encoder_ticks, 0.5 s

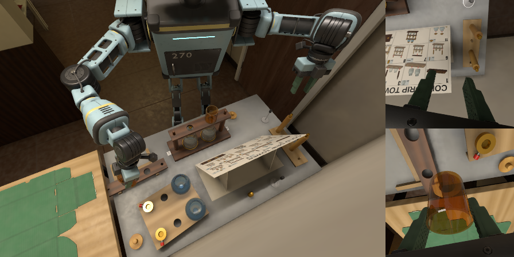R joints 108 34 -92 75 -113 91 -72, 627 -310 936, 15 -35 -93, 91 41 0, 55. L joints 108 77 -60 121 96 -105 44, 404 384 1103, 18 0 -98, 0 100 0, 42. Torso joints 443. Base. Camera 837 -76 1604, -51 5 -86, 10 99 0
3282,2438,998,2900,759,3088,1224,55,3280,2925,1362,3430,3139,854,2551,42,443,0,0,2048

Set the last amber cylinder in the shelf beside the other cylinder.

3346,2497,1025,3220,794,3139,1163,45,3280,2925,1362,3430,3138,854,2551,42,443,0,0,2048
